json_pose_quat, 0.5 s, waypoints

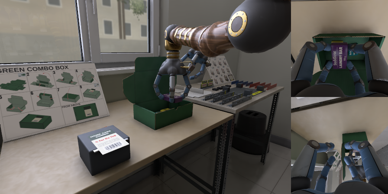R 661 -200 952, 12 61 -78, -60 67 43, 53, tips 0 -36 179, 37 0 179, 0 36 179, -36 0 179. L 567 27 869, 0 0 -100, -69 72 0, 72, tips 0 46 178, 46 -1 178, 1 -45 177, -46 1 178. Base. Camera 57 583 1067, 76 -59 -26, -62 -79 -1
{"right": {"position": [0.661, -0.200, 0.952], "rotation": [0.159, -0.281, 0.901, 0.289], "gripper": 0.053, "thumb": [0.000, -0.036, 0.179], "index": [0.037, 0.000, 0.179], "middle": [0.000, 0.036, 0.179], "ring": [-0.036, 0.000, 0.179]}, "left": {"position": [0.567, 0.027, 0.869], "rotation": [0.000, 0.372, -0.928, -0.001], "gripper": 0.072, "thumb": [0.000, 0.046, 0.178], "index": [0.046, -0.001, 0.178], "middle": [0.001, -0.045, 0.177], "ring": [-0.046, 0.001, 0.178]}, "base": [0.000, 0.000, 0.000]}

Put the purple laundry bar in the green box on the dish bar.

{"right": {"position": [0.661, -0.200, 0.951], "rotation": [0.159, -0.281, 0.902, 0.288], "thumb": [0.000, -0.037, 0.179], "index": [0.036, 0.000, 0.179], "middle": [0.000, 0.037, 0.179]}, "left": {"position": [0.579, 0.012, 0.814], "rotation": [0.002, 0.369, -0.929, -0.002], "gripper": 0.057, "thumb": [0.001, 0.038, 0.175], "index": [0.035, 0.007, 0.174], "middle": [-0.008, -0.036, 0.174], "ring": [-0.037, -0.005, 0.174]}, "base": [0.000, 0.000, -0.001]}
